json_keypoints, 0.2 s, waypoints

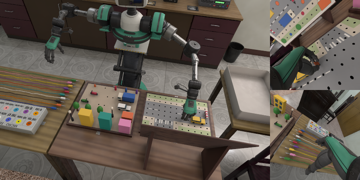R 460 -422 1024, 1 0 -100, 98 -17 1, 96, tips 15 -12 123, 21 106 124, 4 106 125, -13 107 122, -28 104 102. L 615 484 850, -1 -2 -100, -100 -3 1, 8, tips 15 -34 124, 24 -57 125, 6 -56 125, -10 -43 56, -22 -42 51. Base. Camera 1331 264 1790, -67 -10 -73, -21 98 5
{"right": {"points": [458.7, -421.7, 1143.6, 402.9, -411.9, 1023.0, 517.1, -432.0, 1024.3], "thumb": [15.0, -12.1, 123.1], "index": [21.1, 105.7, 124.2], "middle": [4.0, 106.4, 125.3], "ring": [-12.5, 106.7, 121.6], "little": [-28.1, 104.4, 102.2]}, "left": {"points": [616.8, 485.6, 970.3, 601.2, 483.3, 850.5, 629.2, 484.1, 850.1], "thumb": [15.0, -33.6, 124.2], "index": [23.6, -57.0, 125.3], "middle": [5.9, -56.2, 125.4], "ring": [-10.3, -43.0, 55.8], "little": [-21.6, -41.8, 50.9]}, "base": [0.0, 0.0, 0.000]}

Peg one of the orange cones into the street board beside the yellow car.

{"right": {"points": [458.7, -421.8, 1143.6, 402.9, -412.0, 1022.9, 517.2, -432.2, 1024.3], "thumb": [14.9, -12.0, 123.1], "index": [21.1, 105.6, 124.3], "ring": [-12.6, 106.7, 121.6], "little": [-28.2, 104.3, 102.2]}, "left": {"points": [616.0, 485.4, 964.9, 604.4, 483.2, 845.1, 624.4, 483.8, 844.8], "thumb": [16.0, -49.8, 119.1], "index": [21.8, -48.3, 122.2], "middle": [5.8, -49.1, 122.2], "ring": [-10.5, -43.3, 56.1], "little": [-21.8, -41.9, 51.7]}}
